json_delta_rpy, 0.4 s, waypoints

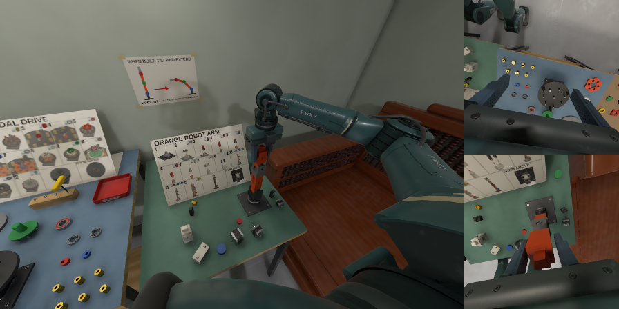R 472 -288 273, 0 0 -100, 0 -100 0, 44. L 274 393 379, 0 0 -100, 0 100 0, 110. Base. Head -22 38. Camera 109 -32 621, 73 -29 -62, -37 -93 0

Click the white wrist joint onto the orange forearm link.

{"right": {"position": {"x": -0.8, "y": 7.3, "z": 76.7}, "rotation": {"roll": -0.4, "pitch": 0.2, "yaw": 3.0}}, "left": {"position": {"x": 0.1, "y": 0.2, "z": -0.3}}, "base": {"forward": -0.2, "left": -0.1, "turn_left": 0.0}, "head": {"pan": 0.1, "tilt": 0.0}}
